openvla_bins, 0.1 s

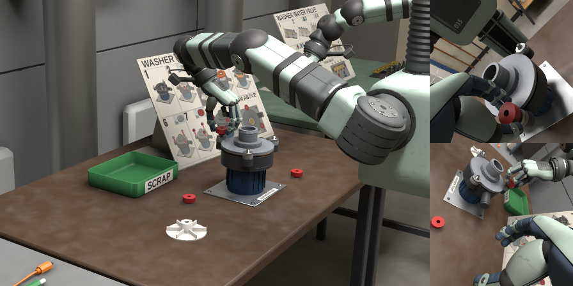R 218 -116 1858, -2 95 31, -87 13 -48, 53, tips 13 6 105, 20 72 106, 6 72 105, -9 34 55. L 17 -35 1700, -3 95 31, -93 -14 34, 26, tips 13 -18 105, 20 -57 106, 5 -57 105, -8 -34 56. Base. Camera 643, 3 -95 -32

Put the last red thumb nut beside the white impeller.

128 128 128 128 128 128 171 128 128 128 128 128 128 128 128 128 128 128 128 128 128 128 129 106 121 28 128 124 127 128 130 128 128 129 127 128 128 126 128 128 128
